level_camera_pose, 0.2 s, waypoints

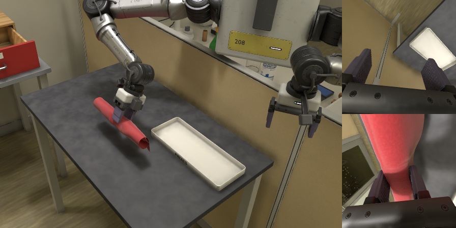R -144 757 964, -36 88 -30, 68 47 57, 39. L 327 548 691, 0 100 0, -94 0 34, 94. Base. Camera 876, 2 60 80, 100 -4 0
R464689491464588470568547557039 L582637423500600500406500534094 B500500500

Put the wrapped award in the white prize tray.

R477689487464588470568547557022
